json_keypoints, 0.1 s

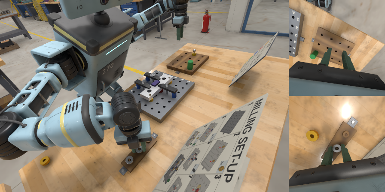R 477 -340 30, 1 0 -100, 83 56 1, 27. L 379 343 168, -1 0 -100, -2 100 0, 34. Base. Camera 691 -524 508, -46 60 -65, 85 50 -15
{"right": {"points": [476.2, -340.1, 150.1, 457.6, -352.7, 29.9, 496.4, -326.7, 30.3]}, "left": {"points": [380.4, 343.0, 287.8, 378.3, 370.1, 167.8, 379.1, 316.1, 167.8]}, "base": [0.0, 0.0, 0.000]}

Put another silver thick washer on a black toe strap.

{"right": {"points": [476.2, -340.2, 157.1, 462.1, -349.7, 37.0, 491.8, -329.8, 37.2]}, "base": [-0.1, 0.1, 0.000]}
